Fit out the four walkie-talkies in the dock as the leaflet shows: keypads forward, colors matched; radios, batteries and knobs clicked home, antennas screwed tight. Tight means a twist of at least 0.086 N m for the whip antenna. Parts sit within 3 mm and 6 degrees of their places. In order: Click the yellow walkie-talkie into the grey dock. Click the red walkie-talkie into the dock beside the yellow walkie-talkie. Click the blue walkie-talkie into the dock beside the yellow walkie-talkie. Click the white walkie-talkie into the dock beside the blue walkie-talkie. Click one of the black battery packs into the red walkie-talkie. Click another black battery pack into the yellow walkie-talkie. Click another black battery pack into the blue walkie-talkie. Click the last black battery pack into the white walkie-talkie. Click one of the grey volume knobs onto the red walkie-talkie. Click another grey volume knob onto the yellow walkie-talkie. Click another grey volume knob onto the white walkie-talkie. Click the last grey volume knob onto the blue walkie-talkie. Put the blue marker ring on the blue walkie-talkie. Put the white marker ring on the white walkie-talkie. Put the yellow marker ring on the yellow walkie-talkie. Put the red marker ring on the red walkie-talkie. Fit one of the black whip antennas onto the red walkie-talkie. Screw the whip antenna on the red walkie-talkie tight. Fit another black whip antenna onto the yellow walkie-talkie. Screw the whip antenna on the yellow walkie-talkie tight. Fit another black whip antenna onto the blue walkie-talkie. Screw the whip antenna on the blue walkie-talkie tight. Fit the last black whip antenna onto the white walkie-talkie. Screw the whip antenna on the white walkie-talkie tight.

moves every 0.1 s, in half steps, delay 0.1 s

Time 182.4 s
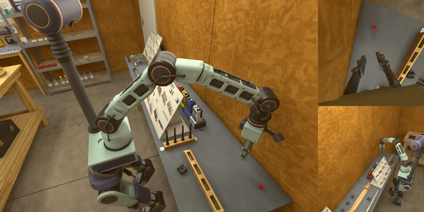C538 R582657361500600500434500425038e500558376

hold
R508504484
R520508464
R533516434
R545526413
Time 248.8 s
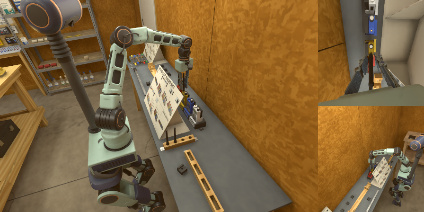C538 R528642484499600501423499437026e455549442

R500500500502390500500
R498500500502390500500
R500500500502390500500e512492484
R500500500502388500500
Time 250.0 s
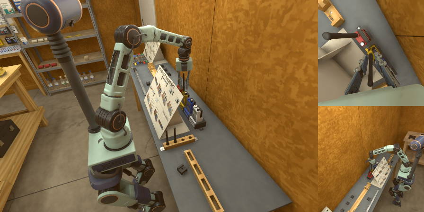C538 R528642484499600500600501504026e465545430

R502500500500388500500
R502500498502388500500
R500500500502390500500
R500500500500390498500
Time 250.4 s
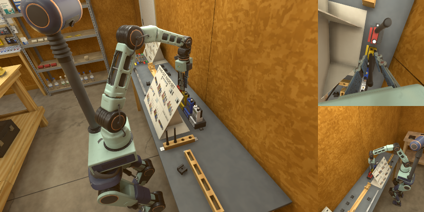C538 R528642484499600500564501577026e468545426

R500500500500396498474
R500500500500436500500
R500500500500478500500
hold
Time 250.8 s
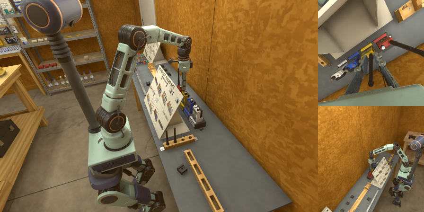C538 R528642484499600500501500600020e470544423

hold
hold
R500500500500508500500
R500500500500546502500e490500510
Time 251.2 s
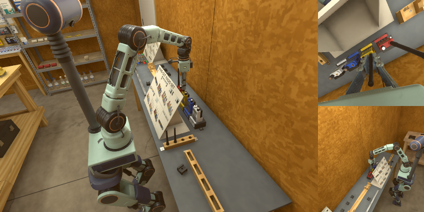C538 R528642484500600500499500600013e470544423

R500500500500590502500
R498500500500610500500
R500500500500614500500
R500500500498612500500
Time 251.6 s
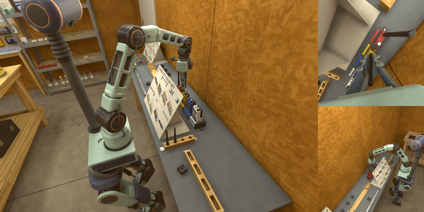C538 R528642484499600500552500586013e468544426

R500500500498612500500
R500500500500612500500e484504520
R500500500500612502500
R500500500498612502500
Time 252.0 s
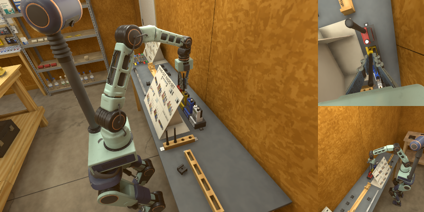C538 R528642484499600500598501518013e465545429

R500500500498612502500
R500500500500614500500
R500500500500612500500
R502500500500614502500e484508522
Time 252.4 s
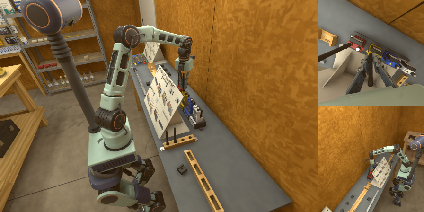C538 R528642484499600500579501439013e462546432

R502500500500614502500
R502500500498612500500
R502500500498612500500
R502500500498614500500
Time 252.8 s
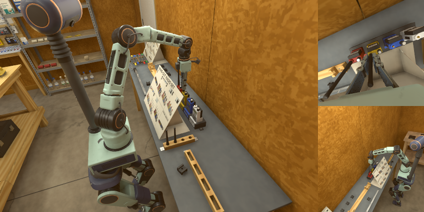C538 R528642484498600501507501400013e459547437

R502500498498612500500e480510524
R502500498498612500500
R502500498498612500500
R500500498498612500500
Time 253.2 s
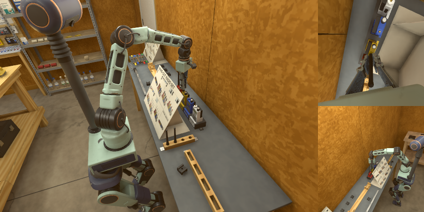C538 R528642484498600501429500429013e455549441

R500500498498612500500e480518528
R500500498498612502500
R500500498498614502500
R500500498498614502500
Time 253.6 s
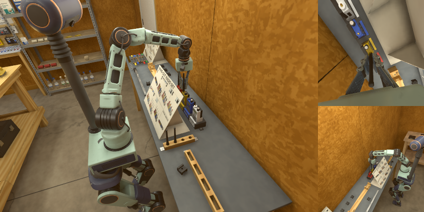C538 R528643484499600502400499505013e451552446

R500500498498606502500e484526532
R500500498498566502500
hold
hold
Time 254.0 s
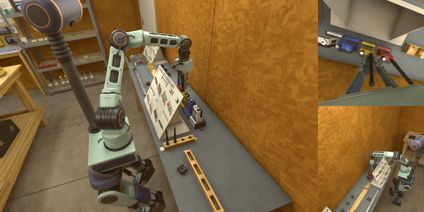C538 R528643484499600501427499569013e448556452

hold
R500500498500500500513
hold
hold
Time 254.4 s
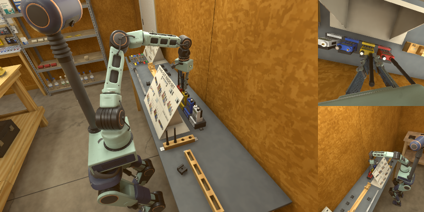C538 R528643484499600501428499570016e448557452

hold
R500500502500474500500
R500500500500430500500
R500500500500398500500
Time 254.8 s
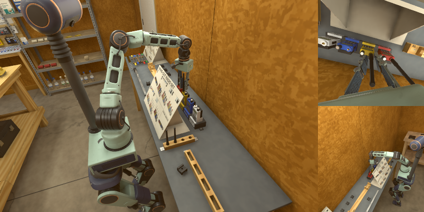C538 R528643484499600501424499564026e448556452

R500500500500388498500
R500500500502386498500
R500500500502388500500e516484476
R500500500500388500500
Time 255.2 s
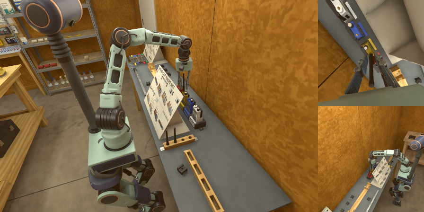C538 R528643484499600501400499490026e452551445

R500500502500388500500
R500498500502388500500
R500500500502388500500
R498500500502388500500
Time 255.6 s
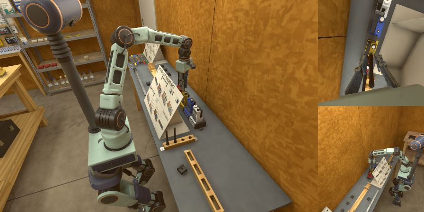C538 R528643484498600501441500419026e456549440

R500500500500388500500e512494484
R500500500500388498500
R500500502502386500500
R500500500502388500500
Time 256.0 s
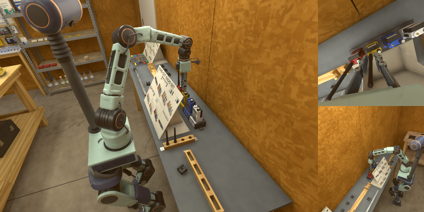C538 R528643484498600500521501402026e459547436

R500500498500388500500
R498500500500390500500
R500500500500388500500e510496488
R502500500502388500500
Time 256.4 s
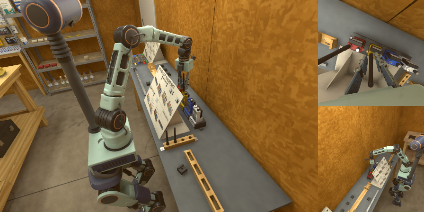C538 R528643484498600500587502450026e463546432

R500500500502388500500
R500500500502388498500
R500500500500388498500
R500500500500388500500
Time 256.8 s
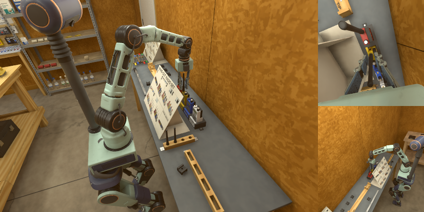C538 R528643484499600500595501532026e466545428

R500500500500386500500
R500500500500388500500e508498488
R500500500500386500500
R500500500502412500474
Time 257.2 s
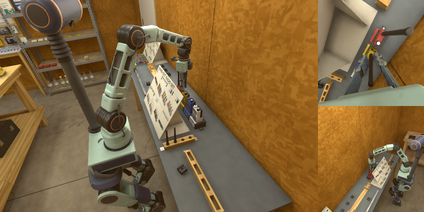C538 R528643484499600500539500592026e469544425

R500500498502456500500
R498500500500490500500
hold
hold
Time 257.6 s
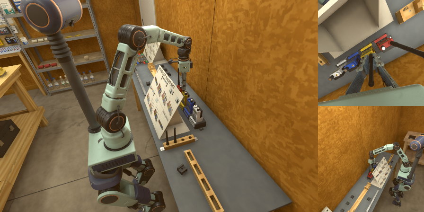C538 R528643484499600500500500600014e470544424

hold
R500500500500526500500
R500500500500570500500
R500500500500602500500
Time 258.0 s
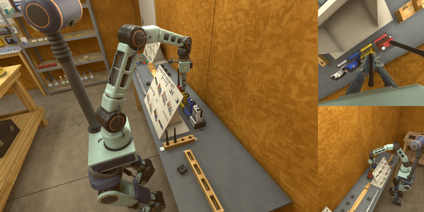C538 R528643484499600500508500600013e470544424

R500500500498612502500
R500500500498614502500e484504520
R500500500500612500500
R500500500498612500500
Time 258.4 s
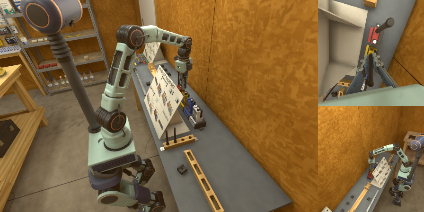C538 R528643484499600500577501564013e467545427

R500500500498612502500
R500500500498612502500
R500500500500612500500e484506520
R500500500500612500500
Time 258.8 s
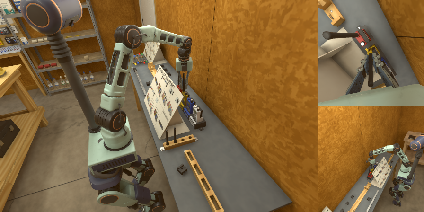C538 R528643484499600500597501476013e463545431

R500500500500614502500
R500500500500614502500
R500500500498614502500
R500500500498612502500e484508522
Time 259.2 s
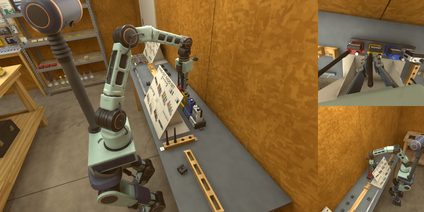C538 R528643484499600501555501416013e461546434

R500500500500612500500
R500500500500614500500
R500500500498614500500
R500500498498610500500e480512524
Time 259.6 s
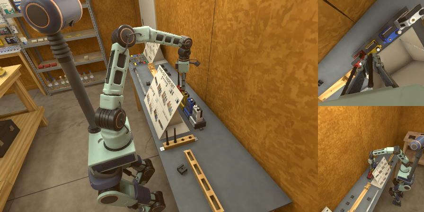C538 R528643484498600501473501404013e458548438

R500500498498612500500
R500500498498614502500
R500500498498614502500
R500500498498610502500e480518530
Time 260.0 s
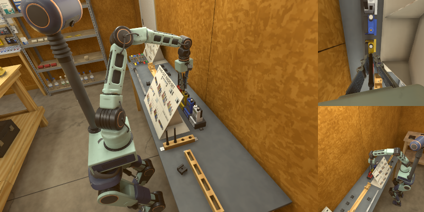C538 R528643484499600501410499456013e454550443

R500500498498610500500
R500500498498612502500
R500500498498614502500
R500500498498586502500
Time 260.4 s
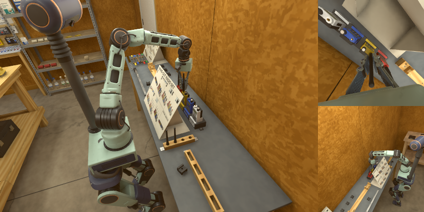C538 R528643484499600502407499538013e450554449

R500500498498542500500
hold
hold
R500500498498500502513
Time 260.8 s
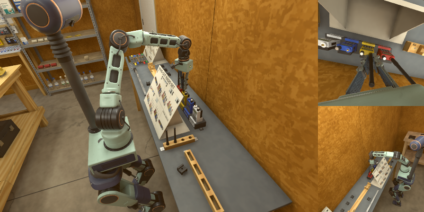C538 R528643484500600501429499571013e448556452

hold
hold
hold
R500500502500492500500
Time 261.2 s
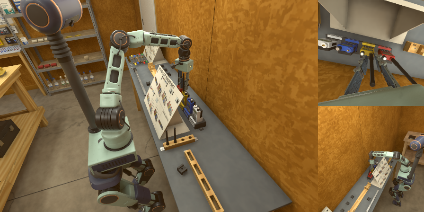C538 R528643484499600500429499571026e448556452

R500500500502452500500
R500500500502410498500e510484480
R500500500502390498500
R498500502500386498500
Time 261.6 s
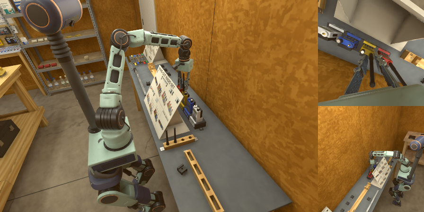C538 R528643484499600501410499543026e450554450

R500498500500388500500
R500500500500386500500
R502500500502388500500
R500500500502388500500e516488480
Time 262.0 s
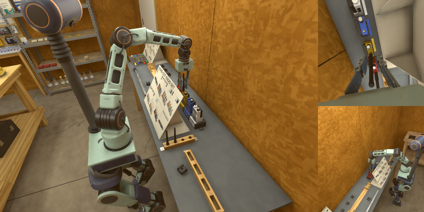C538 R528643484499600500408499460026e454550444

R500500500502388500500
R498500502502388500500
R500500500500390498500
R500500500500388498500
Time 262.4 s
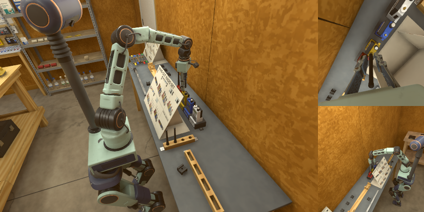C538 R528643484498600501469500405026e458548439

R500500500500388500500
R500500498502390500500e514496484
R500500500502388500500
R500498500500388500500
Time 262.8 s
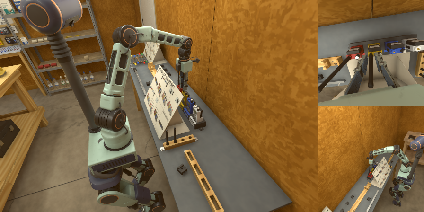C538 R528643484498600500550501413026e461546435

R502500500500386500500
R500500500500386500500
R500500500502386500500
R500500500502388500500
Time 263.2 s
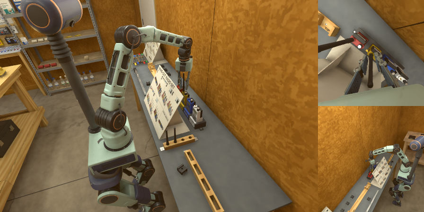C538 R528643484498600500598502480026e464546431

R500500500502388498500e508496488
R498500500500386498500
R498500500500386500500
R502500498500388500500
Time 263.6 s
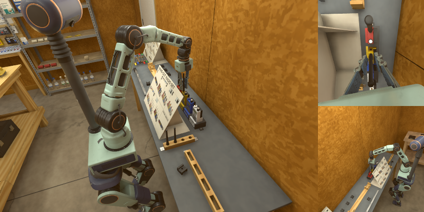C538 R528643484499600500580501560026e467545427

R502500500500386500500
R498500500500396500474
R500502500500434500500
hold
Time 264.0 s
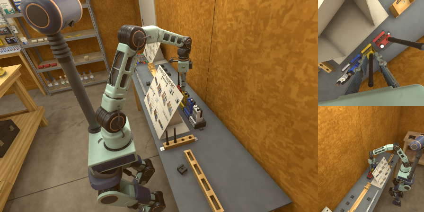C538 R528643484499600500510500599026e470545424

R500500500
hold
hold
R500500500500508500500
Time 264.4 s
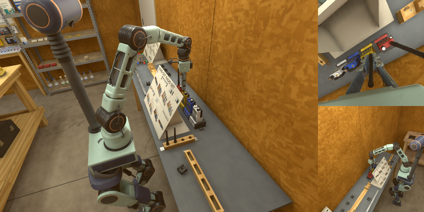C538 R528643484499600500500500600013e471545424

R500500500500546500500
R500500500500588500500e484500514
R500500500500610500500
R500500500500614500500
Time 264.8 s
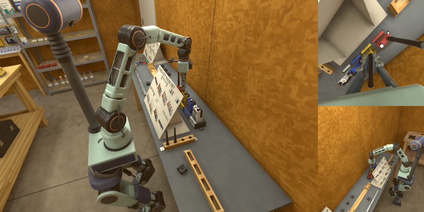C538 R528643484499600500533500594013e469545425

R500500500500612500500
R500500500500612500500
R500500500500612500500e484502518
R500500500500612502500
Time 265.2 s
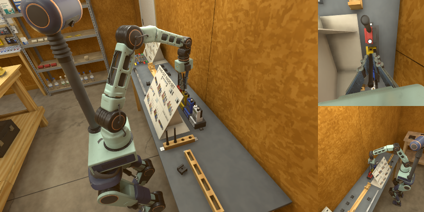C538 R528643484499600500593501538013e466545428

R500500500500614502500
R500500500498614502500
R500500500498614502500
R500500500500612500500e482506520
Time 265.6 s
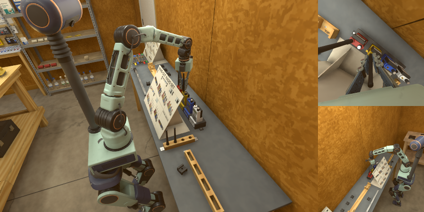C538 R528643484499600500590501456013e463546432

R500500498500612500500
R500500500500612502500
R500500500500614502500
R500500500498612502500
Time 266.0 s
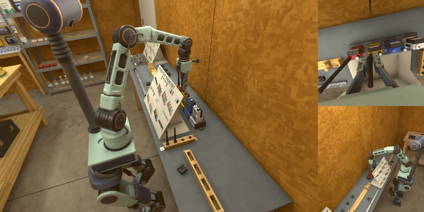C538 R528643484498600501526501404013e460547436

R500500500498612500500e480510524
R500500498498616500500
R502500498500616500500
R500500498500612500500
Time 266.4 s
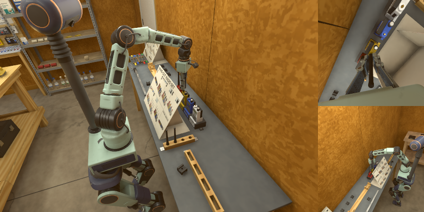C538 R528643484498600501445500416014e456549440

R500500498498614500500e478516528
R498500500498616502500
R500500500498614502500
R500500500498614500500
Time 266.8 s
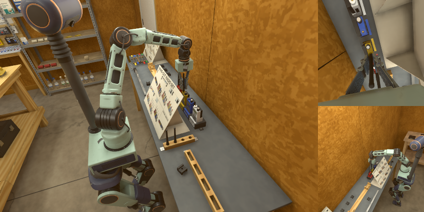C538 R528643484499600501401499485014e452552445

R500500502498612500500e478522532
R500500500498608500500
R500500500500568500500
R502500500500524500500
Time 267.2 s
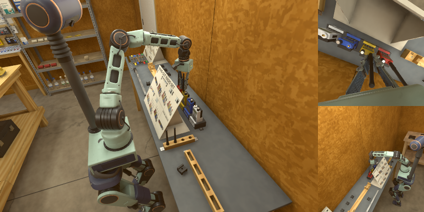C538 R528643484499600501422499562014e448556451

hold
hold
R500500500500500500513
hold
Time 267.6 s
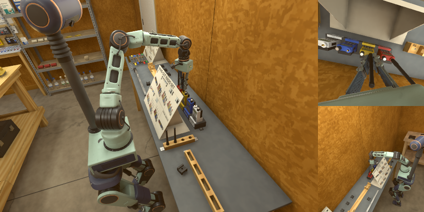C538 R528643484499600501429499570013e448556452

hold
R500500500
R500500500500492500500
R500500500500452500500
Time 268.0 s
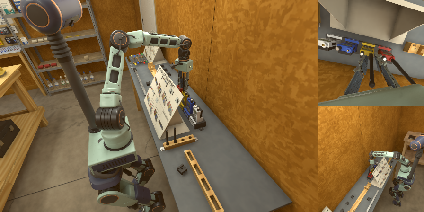C538 R528643484499600501429499570026e448556452

R500500500502408500500
R502500500502388500500
R500500500500382498500e516482474
R500500502502382498500
